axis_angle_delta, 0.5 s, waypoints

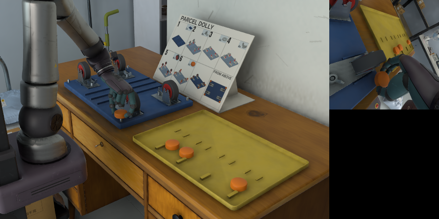R 353 73 56, -18 -10 -98, 48 -88 0, 36, tips 14 22 124, 24 73 125, 6 73 125, -10 43 56, -22 42 51. Base. Camera -258 -977 661, 54 71 -44, 80 -60 0

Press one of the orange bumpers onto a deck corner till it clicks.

position: 0.0 0.0 -2.0; rotation: 0.88 -0.47 -0.01 0.5; gripper: 2.1; thumb: 0.2 2.6 -0.8; index: -0.1 -1.3 -0.3; middle: 0.1 -1.2 -0.4; ring: 0.0 0.0 0.0; little: 0.0 0.0 0.0
base: 0.0 0.0 0.0
